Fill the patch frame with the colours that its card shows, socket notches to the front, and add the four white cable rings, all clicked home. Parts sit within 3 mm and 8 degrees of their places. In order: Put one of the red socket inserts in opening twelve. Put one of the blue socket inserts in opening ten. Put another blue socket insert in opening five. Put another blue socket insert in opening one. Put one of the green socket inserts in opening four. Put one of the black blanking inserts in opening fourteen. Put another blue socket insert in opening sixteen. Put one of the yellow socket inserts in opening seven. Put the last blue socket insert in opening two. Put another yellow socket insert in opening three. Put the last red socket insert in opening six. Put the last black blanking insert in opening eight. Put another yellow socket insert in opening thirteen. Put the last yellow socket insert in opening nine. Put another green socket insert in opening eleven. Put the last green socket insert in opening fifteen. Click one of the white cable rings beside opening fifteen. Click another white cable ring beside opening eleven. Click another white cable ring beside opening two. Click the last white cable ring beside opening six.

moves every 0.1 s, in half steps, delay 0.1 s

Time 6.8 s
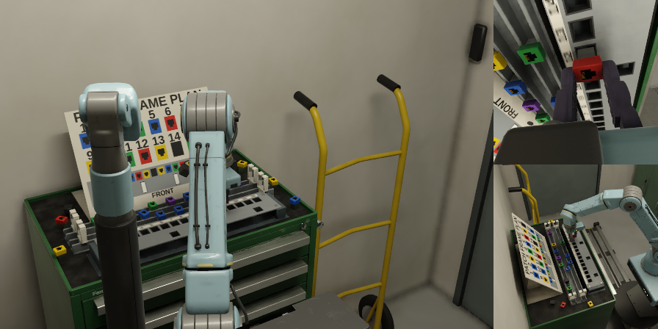C527 R482706597501600500551499414024e482618524

R494516499
R498526498
R502530500
R500530502
R498526500
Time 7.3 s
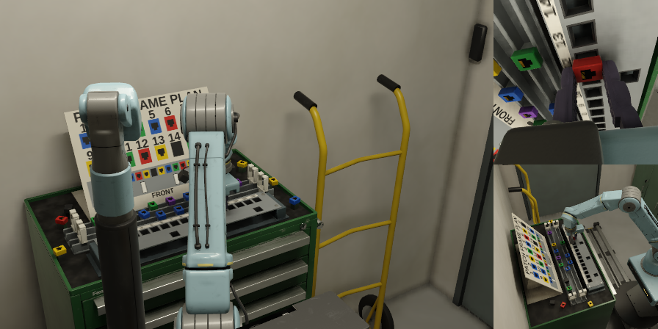C527 R482710596501600501551500414024e481619525

R498524500
R500512500
R500498500
R500494500
hold
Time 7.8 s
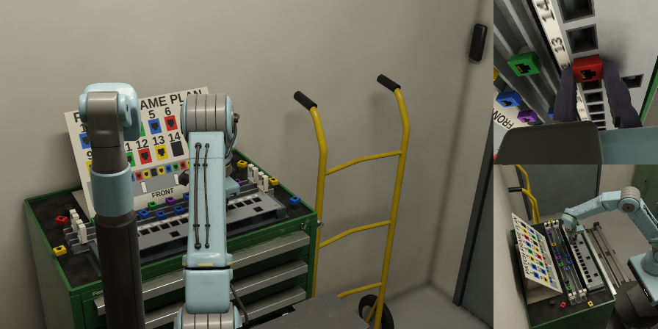C527 R482712596500600501551500414024e481619526

hold
R500494500500500500510
R500494500500500500508
hold
R500500500
hold
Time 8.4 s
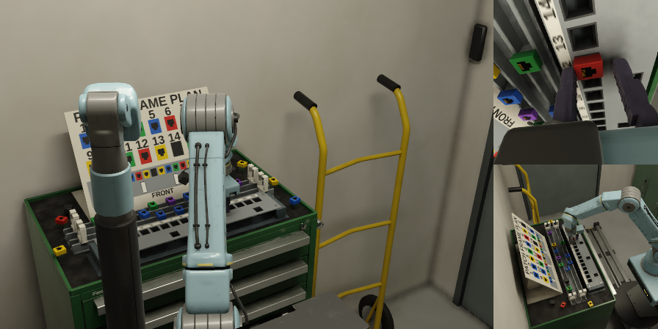C527 R482712597500600501551501414035e481619525

hold
hold
hold
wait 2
R498490502
R494480507
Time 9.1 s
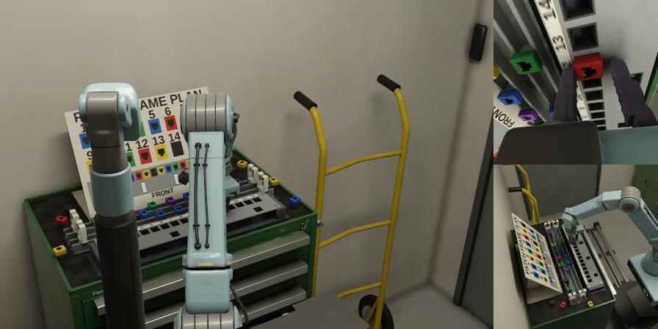C527 R482712597500600501551500414033e481619525

R482476519
R465478531
R448492544
R435504556498498500500
R430512561
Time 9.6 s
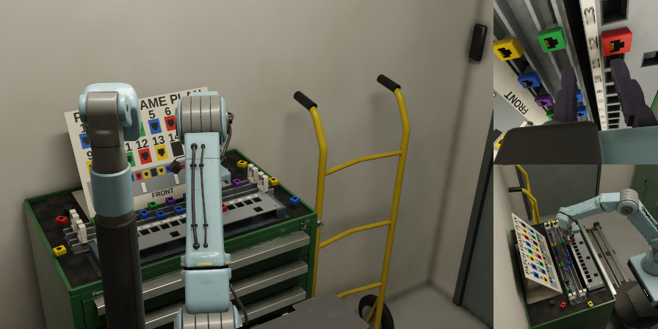C527 R474707603500600501551500414033e477622528

R430514559500500502500
R445516546
R462520533
R480514518
R495504505500500500500
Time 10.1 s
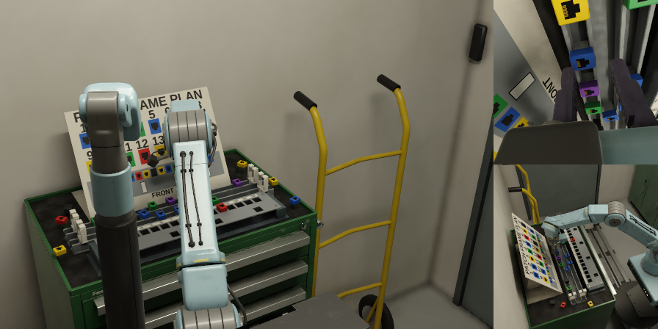C527 R458711617500600499552499414033e469635540

hold
hold
R502512500
R502522498502500500500e507502504
R502524498e507502504
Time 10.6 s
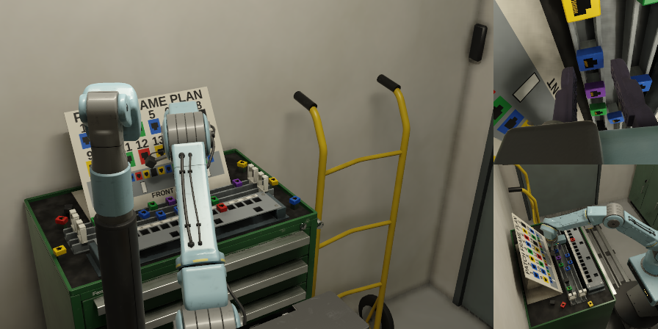C527 R457712617500600499552499414033e469636541

R502516498e503502503
hold
R500504500
R500500500500500500467
hold
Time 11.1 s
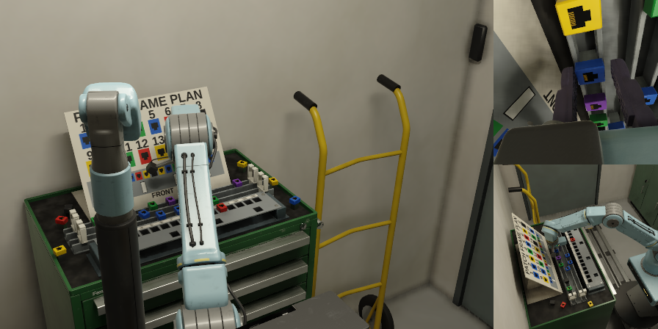C527 R458716617500600500552500414033e470636541

hold
hold
hold
hold
hold
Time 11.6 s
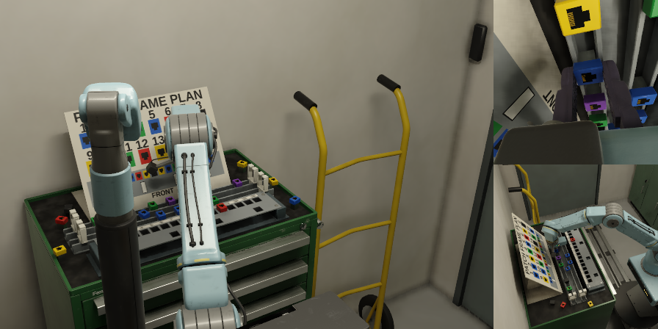C527 R458716617500600500552500414024e470636541

hold
R500470500
R501442494
R509434475
R520444455
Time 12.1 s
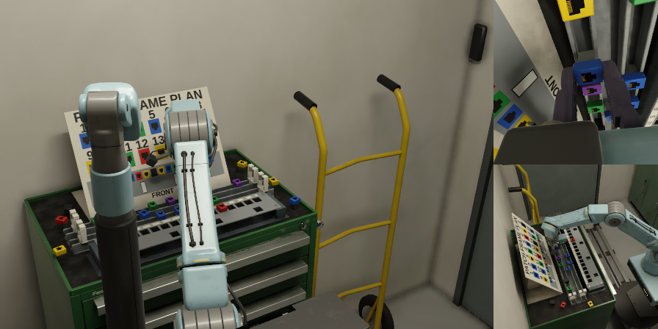C527 R458710617500600500552500414024e470634539

R532466437
R537488424
R538500418
R537504422
R529516441
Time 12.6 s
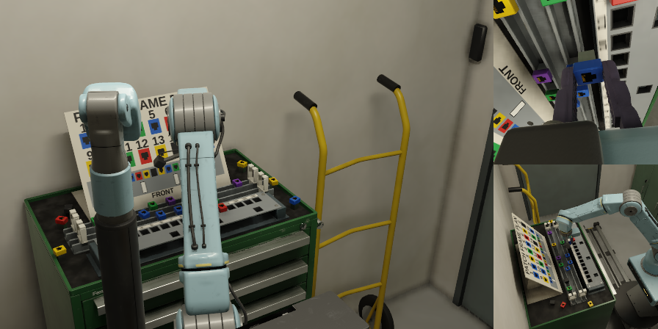C527 R467702597499600501552501414024e475618524

R518526463
R508520483
R503506495
hold
hold
R500512502500502498500
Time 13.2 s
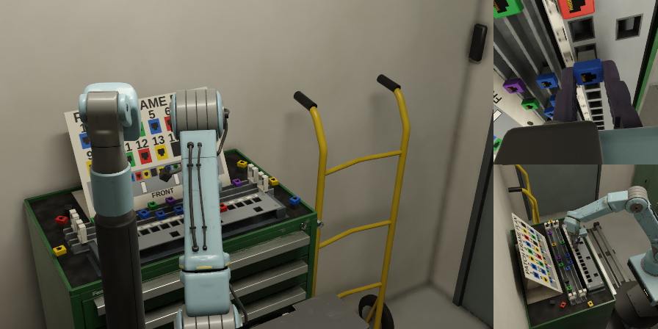C527 R471706590500600500552500414024e477614519

R500522502501502496500
R498528502
R500532500
R500536502
R500528502
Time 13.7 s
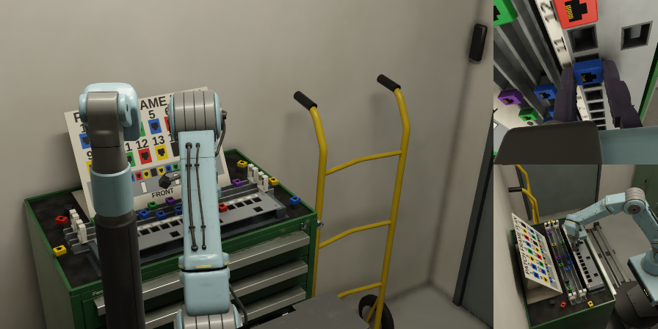C527 R471712590501600500551499414024e476616521

R500512502
R500498502
R500496502
R500494502
hold
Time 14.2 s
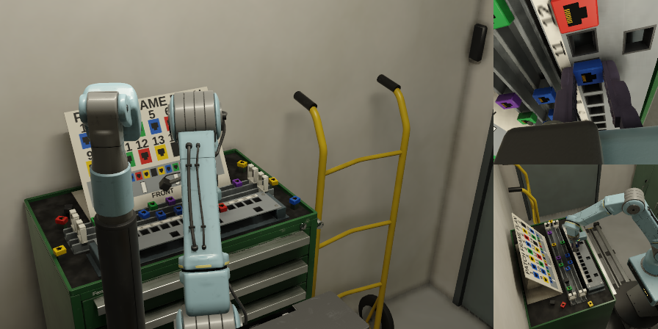C527 R471713590501600500551500414024e476616521

hold
R500494502500500500510
R500494502500500498508
hold
R500498500498500500500
R500500500
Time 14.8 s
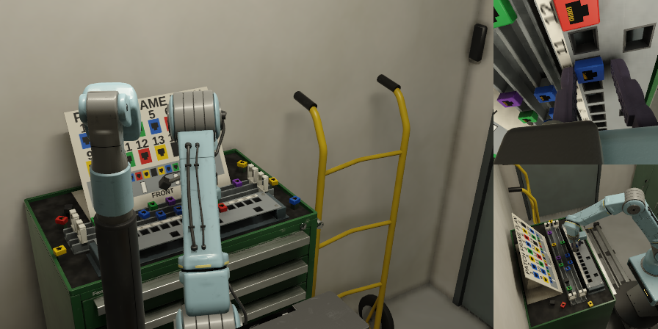C527 R471712590502600500551499414033e475616521

hold
hold
R500490502
R494480507
R477476513
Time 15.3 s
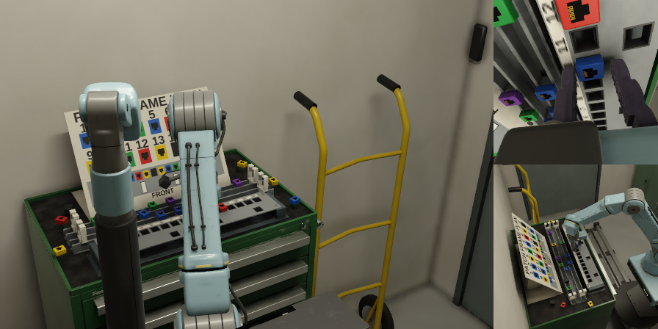C527 R470710590501600500551499414033e475616521

R457482521
R438492532502500500500
R431502536e476526526
R445518527
R468530518500502502500
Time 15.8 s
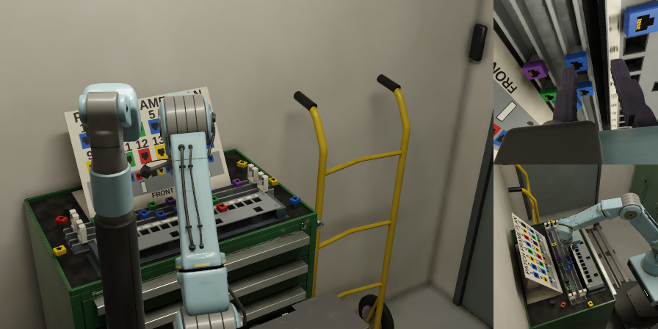C527 R456708598501600500551500414033e470620524

R484522509
hold
hold
hold
R500502498500498500500
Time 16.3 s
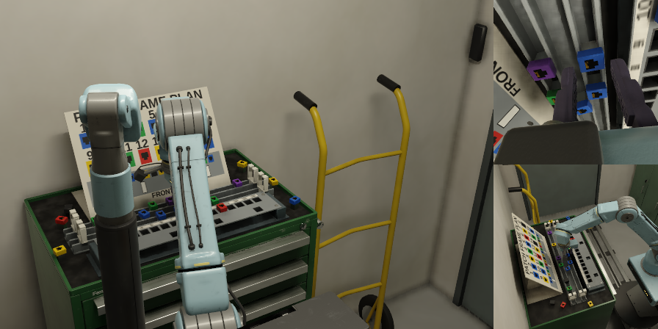C527 R453712599500600500550500413033e468623528

R501506496
R501516496
R501526496
R500520498
hold
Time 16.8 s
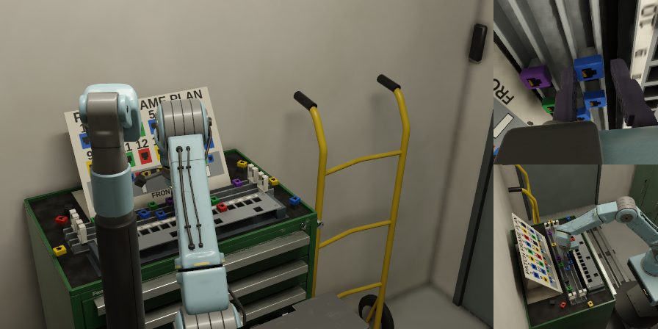C527 R453715598500600500551500414033e468623528

hold
R502500500500500500467
hold
R500500500
hold
hold
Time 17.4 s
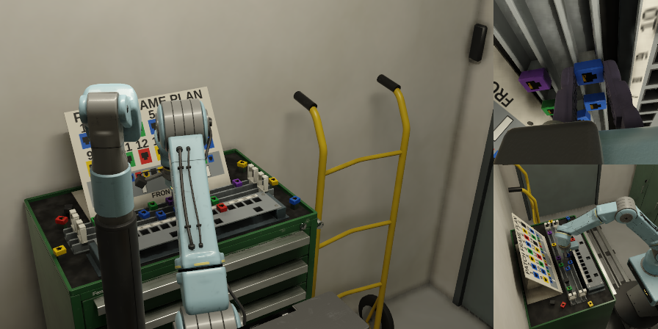C527 R454716598500600500551500414025e468624529

hold
hold
hold
R498464498
R496432489
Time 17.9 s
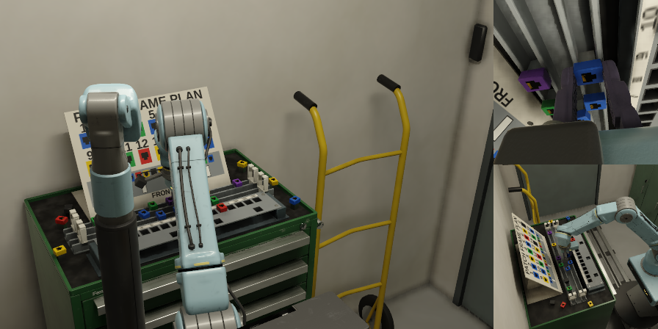C527 R453716598501600500551500414024e468624529

R484432462
R469458432
R459484416
R458502409500498500500
R465516423
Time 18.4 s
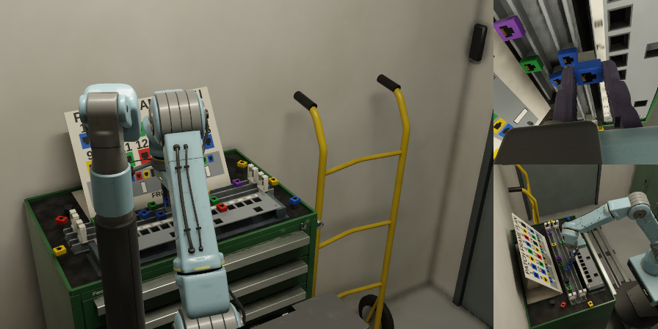C527 R449703588500600501551500414024e467614515

R475518444
R486512468
R494504489
hold
hold
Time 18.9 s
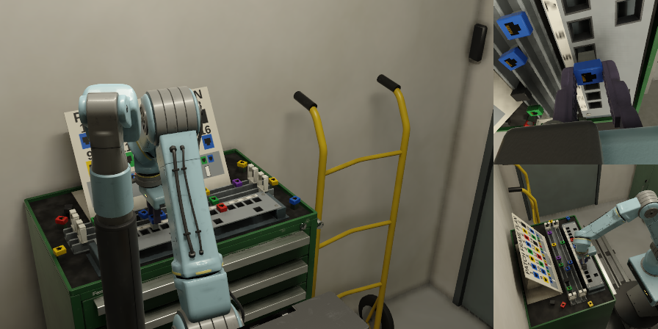C527 R442706572500600501551500414024e466610508

R502502502498500498500
R501506504
R499516504
R500526500
R500530500
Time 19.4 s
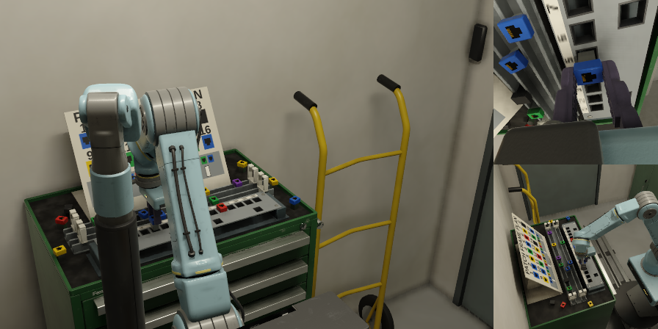C527 R442708573501600500551499414024e465611509

R500530500
R500526500
R500524500
R500512502
R500498502
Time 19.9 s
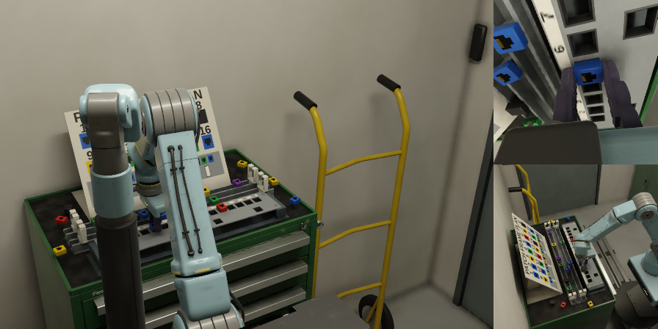C527 R442712573501600500551499414024e464612511

R500496502
hold
R500494502
hold
R500494502500500498510
R500494502500500498508
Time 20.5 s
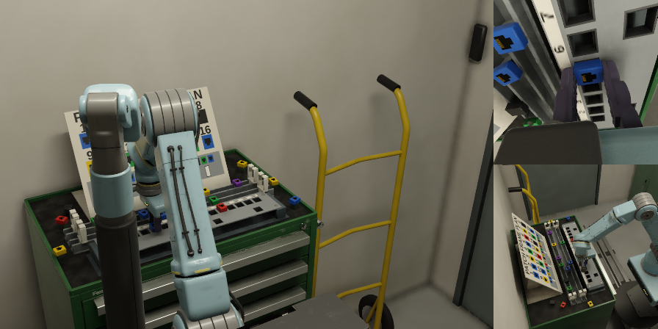C527 R442712573501600500551499414025e464612511

hold
hold
hold
hold
R500490502
R496482507
